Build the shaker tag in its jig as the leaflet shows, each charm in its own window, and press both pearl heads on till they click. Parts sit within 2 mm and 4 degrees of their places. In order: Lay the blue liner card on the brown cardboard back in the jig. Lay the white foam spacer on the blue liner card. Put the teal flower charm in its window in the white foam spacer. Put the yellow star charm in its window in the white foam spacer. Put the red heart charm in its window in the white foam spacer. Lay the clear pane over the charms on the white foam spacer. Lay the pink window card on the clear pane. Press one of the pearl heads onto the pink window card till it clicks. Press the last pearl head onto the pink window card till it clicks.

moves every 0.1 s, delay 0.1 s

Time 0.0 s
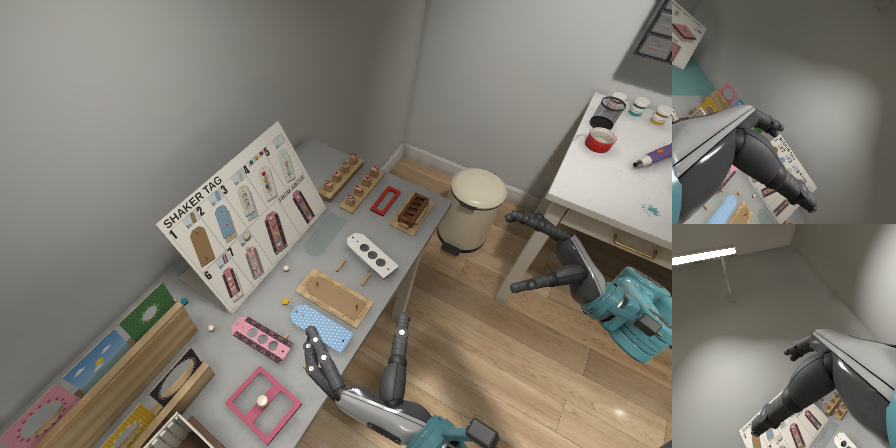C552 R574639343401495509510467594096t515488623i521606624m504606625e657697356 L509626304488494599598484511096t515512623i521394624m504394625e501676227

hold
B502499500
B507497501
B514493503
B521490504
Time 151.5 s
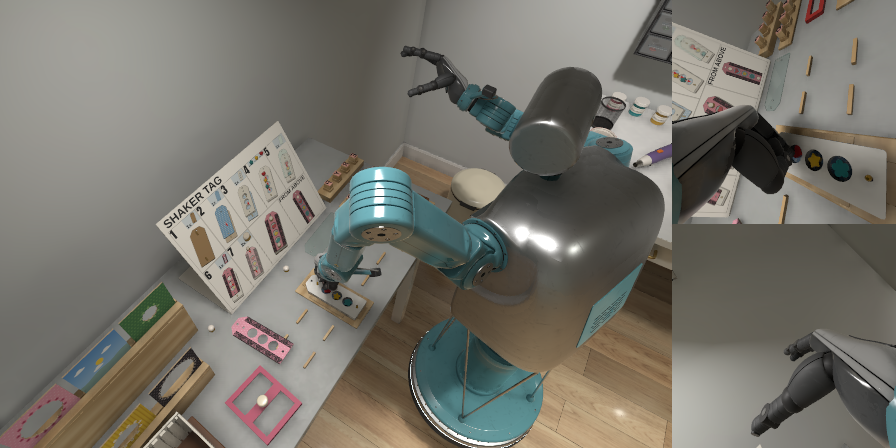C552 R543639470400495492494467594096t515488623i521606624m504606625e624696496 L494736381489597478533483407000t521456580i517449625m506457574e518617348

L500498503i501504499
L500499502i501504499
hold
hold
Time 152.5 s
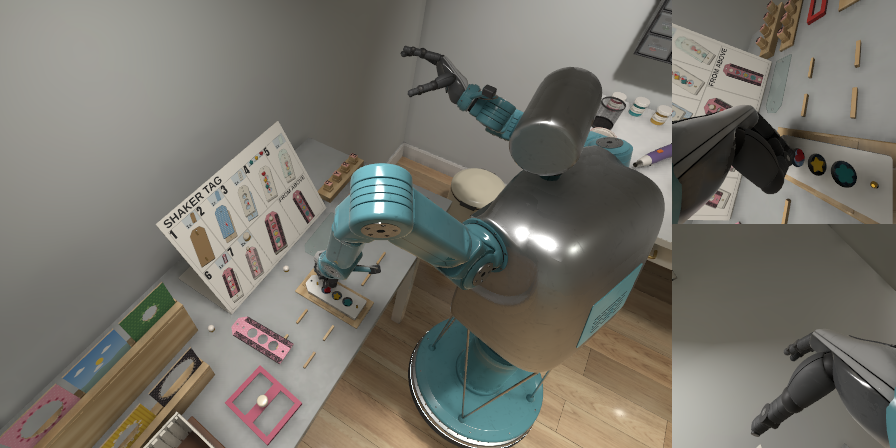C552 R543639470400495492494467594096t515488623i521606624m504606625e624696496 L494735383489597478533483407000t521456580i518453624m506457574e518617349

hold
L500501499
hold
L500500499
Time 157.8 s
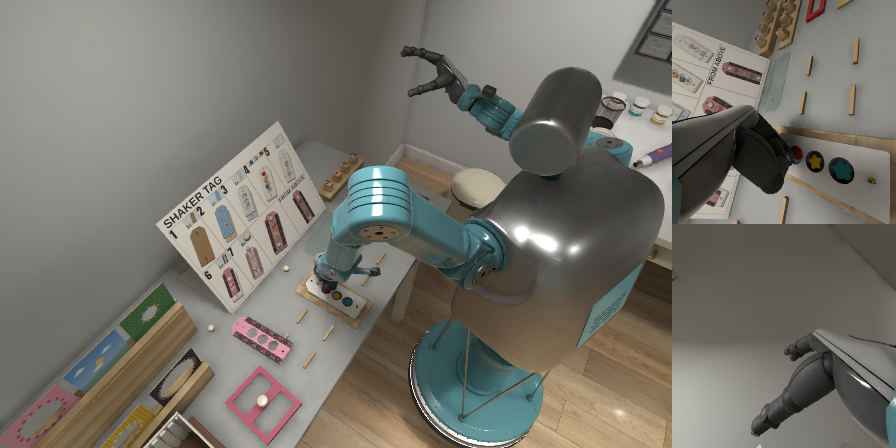C552 R543639470400495492494467594096t515488623i521606624m504606625e624696496 L494736382489597478533483407000t521456580i518453624m506457574e517618349

hold
hold
hold
Li499499500
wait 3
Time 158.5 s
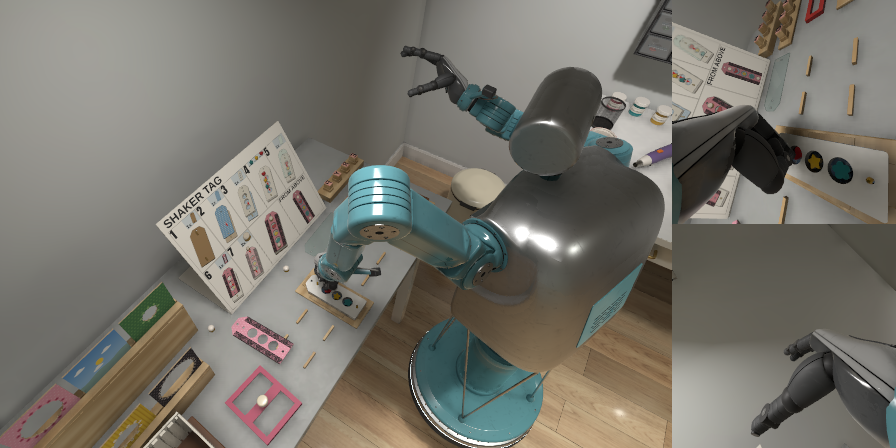C552 R543639470400495492494467594096t515488623i521606624m504606625e624696496 L494736382490597478533483407000t521456580i517454624m506457574e517618349

L499500500i500498501
L498500501
hold
L500501500
hold
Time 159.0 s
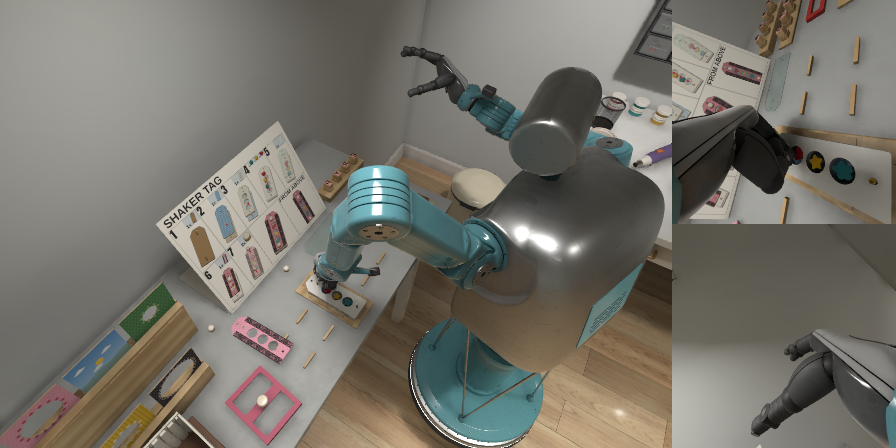C552 R543639470400495492494467594096t515488623i521606624m504606625e624696496 L494736382490597478533483407000t521456580i517452625m506457574e517618349

hold
L501500499
hold
hold
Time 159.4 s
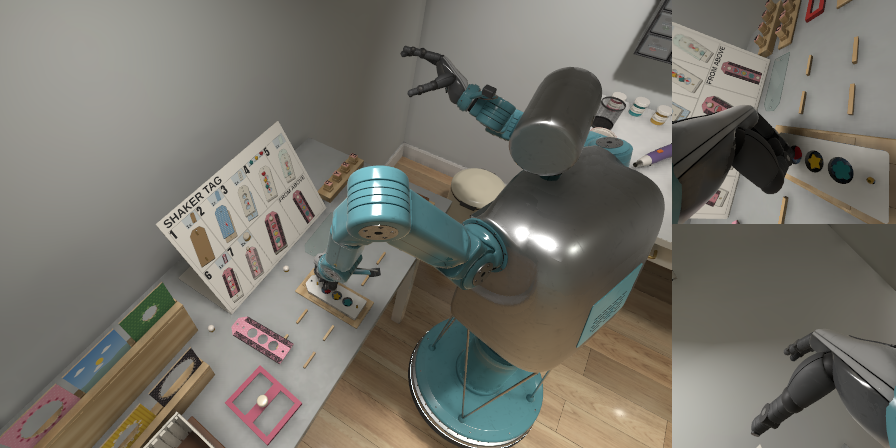C552 R543639470400495492494467594096t515488623i521606624m504606625e624696496 L494736382490597478533483407000t521456580i517452625m506457574e517618349

hold
hold
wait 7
L500500499
hold
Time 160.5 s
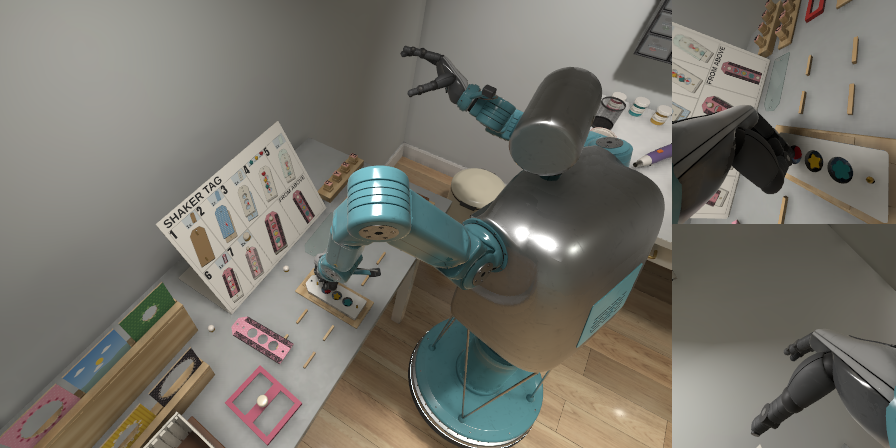C552 R543639470400495492494467594096t515488623i521606624m504606625e624696496 L494736382489597478533483407000t521456580i517452625m506457574e517618349

hold
hold
L500500499i500501500
hold
Li500502499
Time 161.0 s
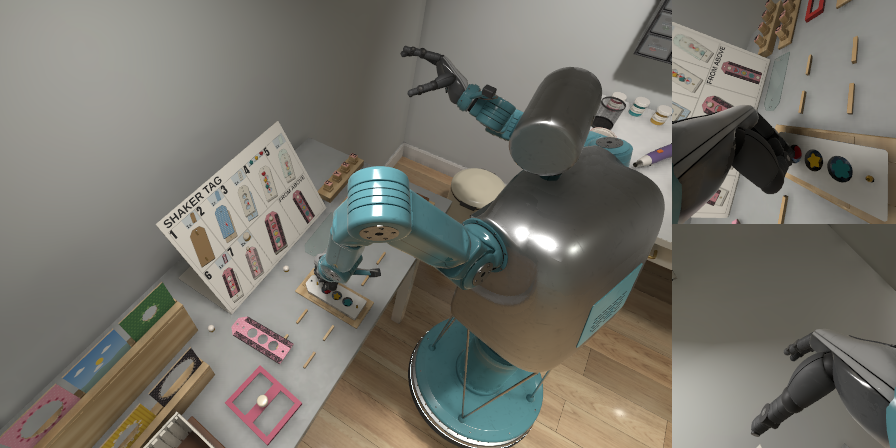C552 R543639470400495492494467594096t515488623i521606624m504606625e624696496 L494736381489597478533483407000t521456580i517451625m506457574e517618348

hold
hold
Li499499500
hold
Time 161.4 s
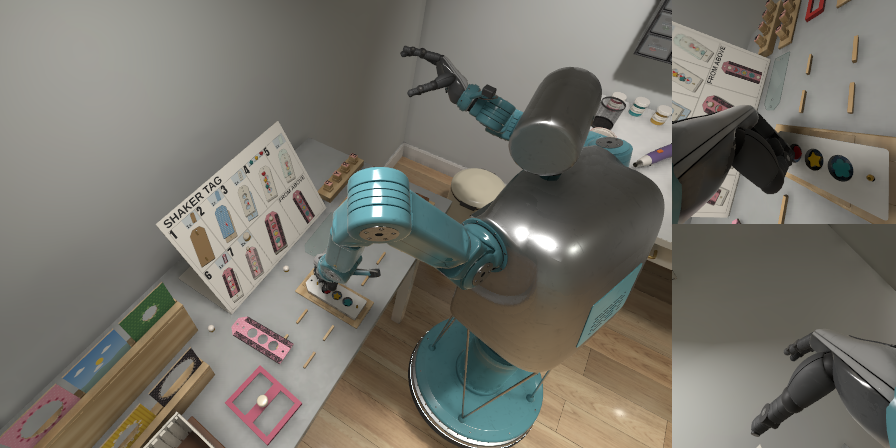C552 R543639470400495492494467594096t515488623i521606624m504606625e624696496 L494736381489597478533483407000t521456580i517453624m506457574e517618348

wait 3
Li499498501
hold
hold
L500500500
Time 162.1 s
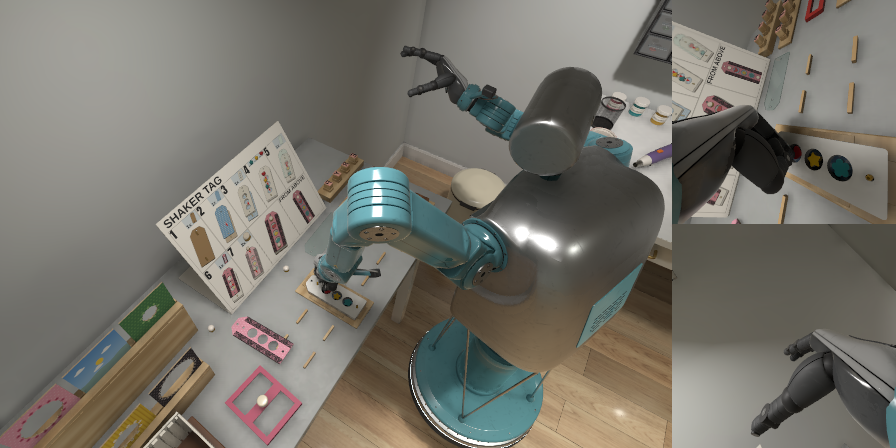C552 R543639470400495492494467594096t515488623i521606624m504606625e624696496 L494736381489597478533483407000t521456580i517452625m506457574e517618348

hold
hold
L499500501
hold
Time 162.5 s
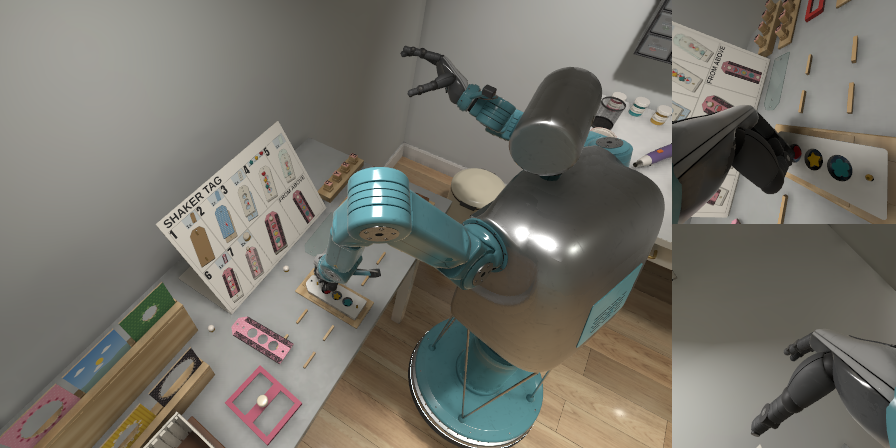C552 R543639470400495492494467594096t515488623i521606624m504606625e624696496 L494736381490597478533483407000t521456580i517452625m506457574e517618348

L499500502i499500500
L499499502i500499500
L499497501i500499500
L500496501i500499500
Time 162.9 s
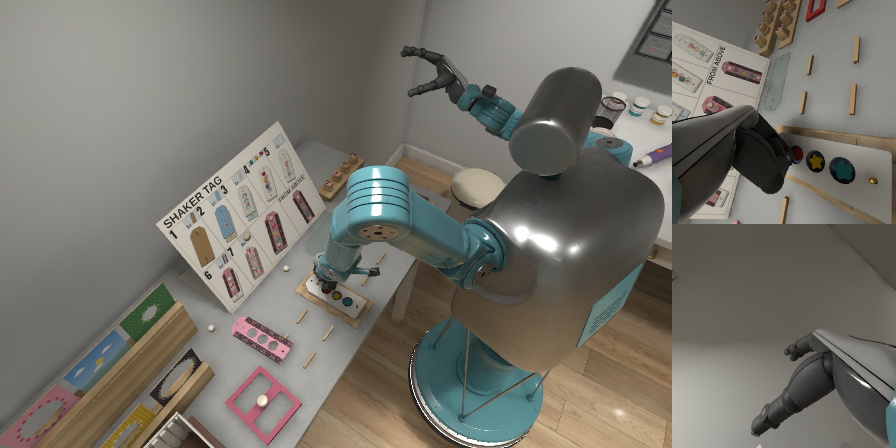C552 R543639470400495492494467594096t515488623i521606624m504606625e624696496 L494736382490597478533483407000t521456580i517453624m506457574e517618349

L501496501i500498501
L501497501i500498501
hold
L500499500
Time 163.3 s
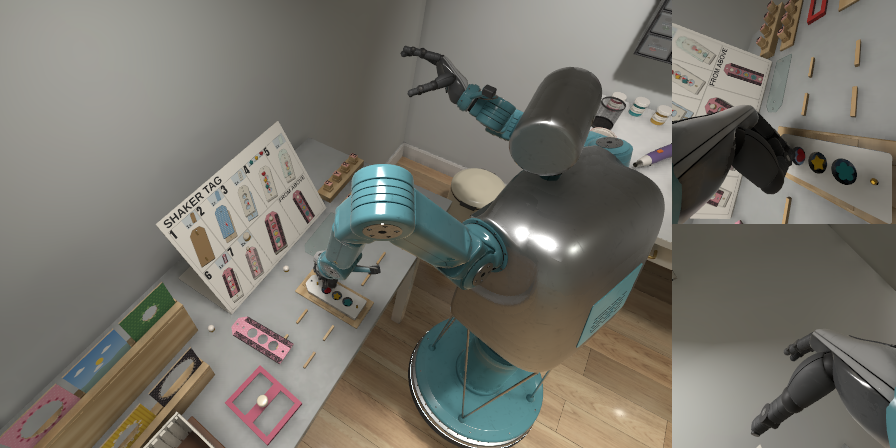C552 R543639470400495492494467594096t515488623i521606624m504606625e624696496 L494735382489597478533483407000t521456580i518453624m506457574e519617348

hold
hold
hold
L500500499503501501500
L500499498507501501500
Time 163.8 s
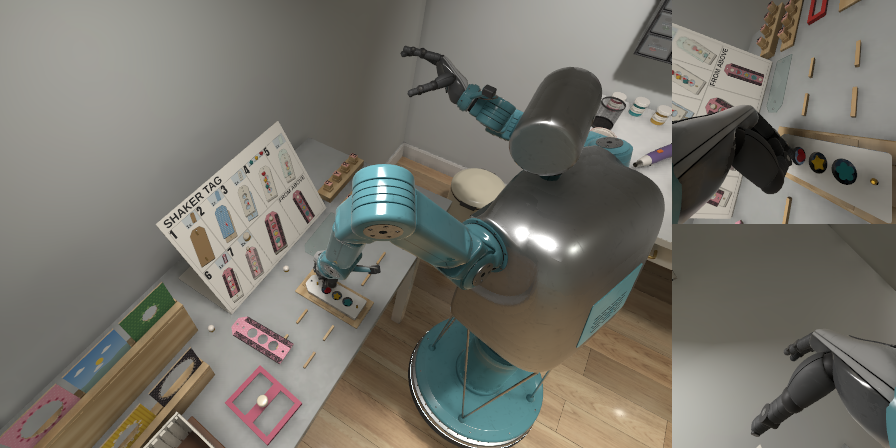C552 R543639470400495492494467594096t515488623i521606624m504606625e624696496 L494735382490597478533483407000t521456580i518452625m506457574e519617348

L501499497512502500500
L502499496515503500500
L502499496515503501500
L501499497514503501500
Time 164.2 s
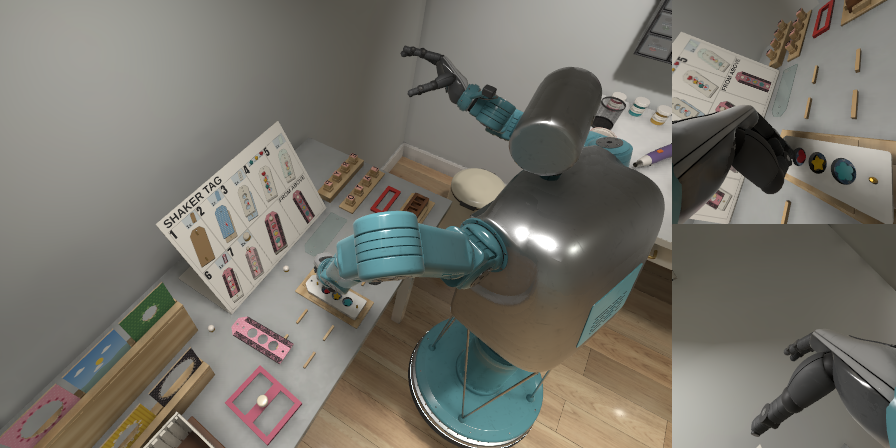C552 R543639470400495492494467594096t515488623i521606624m504606625e624696496 L494734382488599494531498405000t521456580i518452625m506457574e521624329

L501500497512503500500
L501500497511502500500
L501500497511502501500
L501500498511502501500e530556462
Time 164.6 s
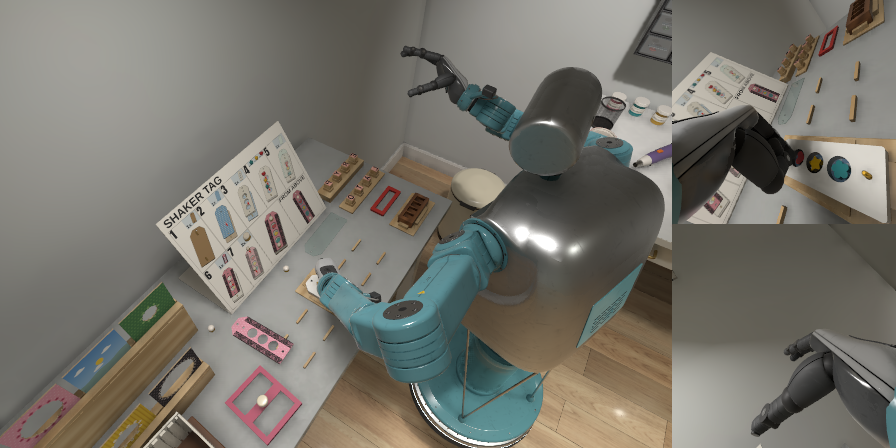C552 R543639470400495492494467594096t515488623i521606624m504606625e624696496 L495734381487598513527516405000t521456580i518452625m506457574e530642305

L501501497513503500500e532560469
L501501497514503500500
L502502498516503500500
L502503497516503500500
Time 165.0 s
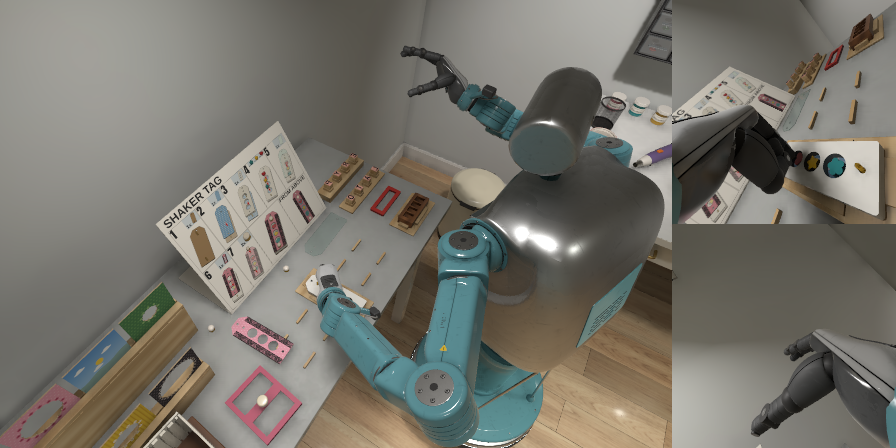C552 R543639470400495492494467594096t515488623i521606624m504606625e624696496 L495734381487594531523534409000t521456580i518452625m506457574e543667291

L501503498514503501500
L501502499510503501500
L500501499506502500500
hold
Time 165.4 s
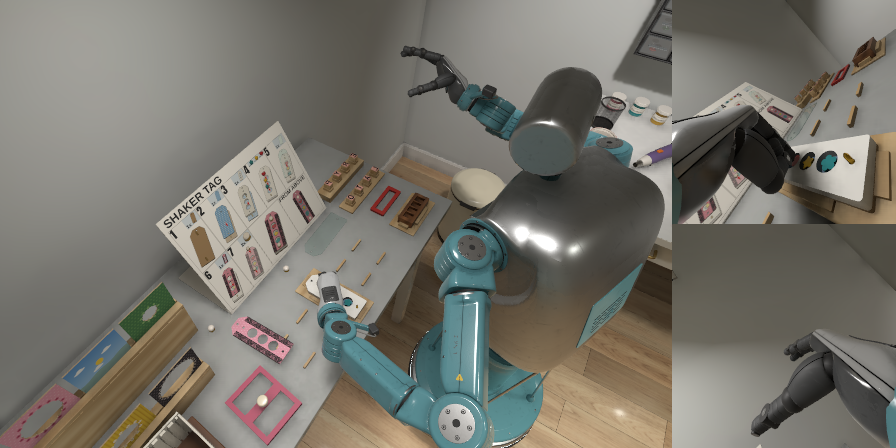C552 R543639470400495492494467594096t515488623i521606624m504606625e624696496 L496735380488586550518551416000t521456580i518452625m506457574e554688289

L500500500
hold
hold
hold
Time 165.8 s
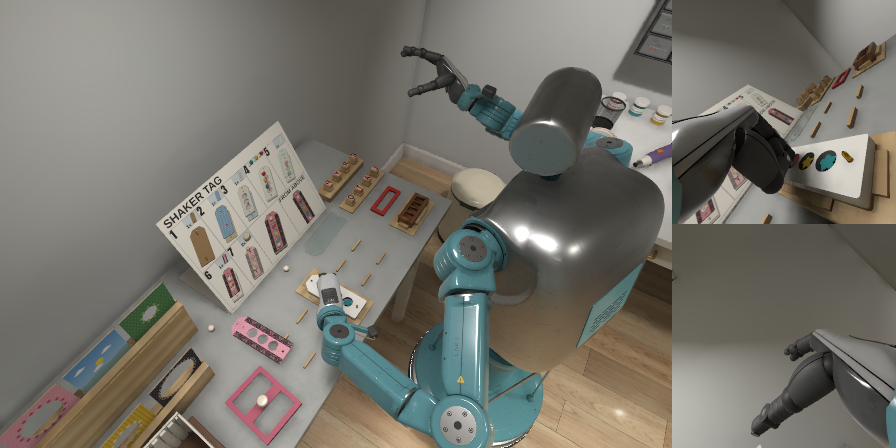C552 R543639470400495492494467594096t515488623i521606624m504606625e624696496 L496735380489585552518553417000t521456580i518452625m506457574e555690290

hold
L500501500
L500503500
L500503500
L500502500
hold
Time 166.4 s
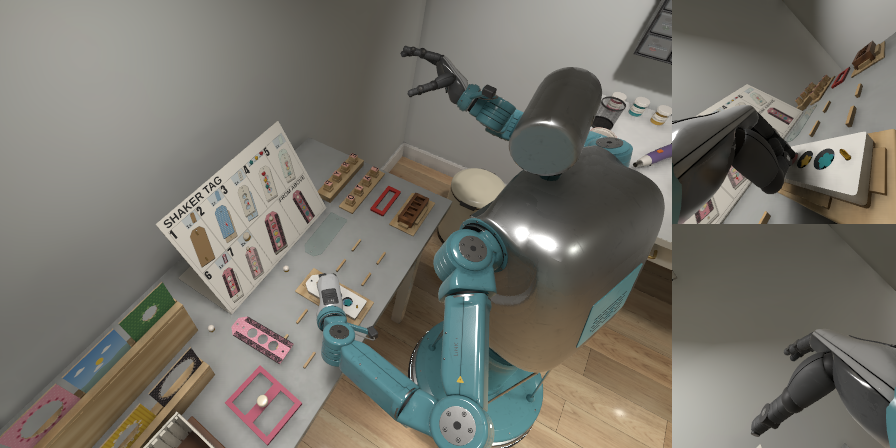C552 R543639470400495492494467594096t515488623i521606624m504606625e624696496 L496736380489585552518553417000t521456580i518452625m506457574e555691290

L500501500
L500501500
L500501500
L500501500
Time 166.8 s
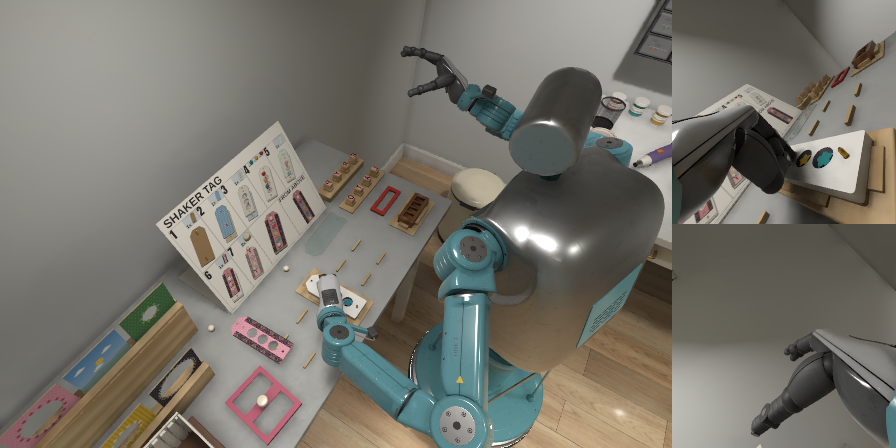C552 R543639470400495492494467594096t515488623i521606624m504606625e624696496 L496737380489585552518553417000t521456580i518452625m506457574e555691290

L500501500
L500501500
L500501500
L500501500
hold
Li499500500
